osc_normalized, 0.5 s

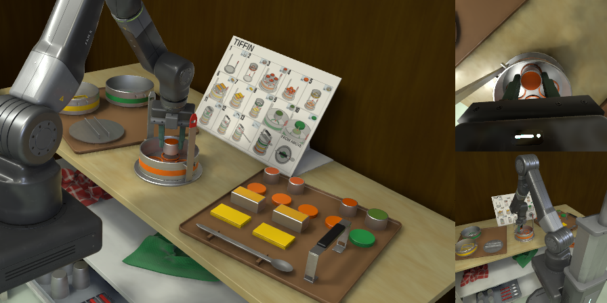R 527 86 819, 12 13 -98, 71 -70 0, 41. Base. Camera -431 -1011 1552, 65 60 -46, 71 -69 10

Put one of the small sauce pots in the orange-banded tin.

[0.000, 0.003, -0.091, 0.000, 0.000, 0.000, 0.08, 0.000, 0.000, 0.000]
